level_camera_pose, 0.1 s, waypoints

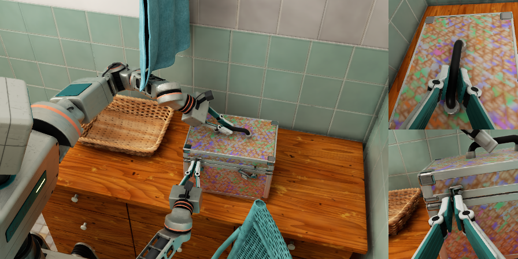R 6 1104 971, 20 5 98, 98 -7 -20, 5. L 120 1023 1081, 76 65 8, -18 33 -92, 14. Camera 1275, 0 69 72, 100 0 0
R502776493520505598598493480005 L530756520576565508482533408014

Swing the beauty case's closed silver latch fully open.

R499777493519505598593467484000 L529756520575565508482533407000
